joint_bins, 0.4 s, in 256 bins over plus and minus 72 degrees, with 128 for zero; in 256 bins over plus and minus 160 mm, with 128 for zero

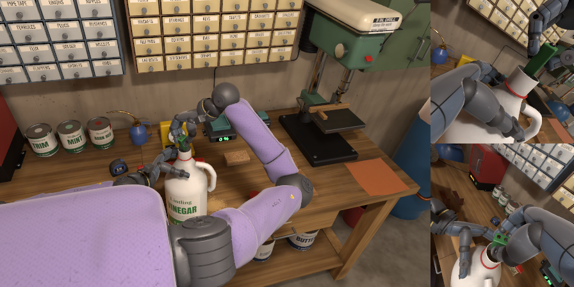R joints 53 60 -24 112 92 -86 11, 432 -288 377, -12 22 -97, 82 57 3, 12, tips 17 25 105, 26 52 107, 7 52 107. L joints 63 -9 -87 82 -6 -40 150, 431 -285 283, 1 -96 -27, -100 -1 0, 83, tips 17 11 104, 26 -92 107, 7 -92 107. Torso joints 505. Camera -219 -194 918, 73 -22 -64, -26 -97 4

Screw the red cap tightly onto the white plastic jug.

125 128 130 124 134 130 128 0 128 128 128 128 128 128 128 128 128 128 128 128 128 128 128 128 255 128 128 128 128 128 128 128 128 128 128
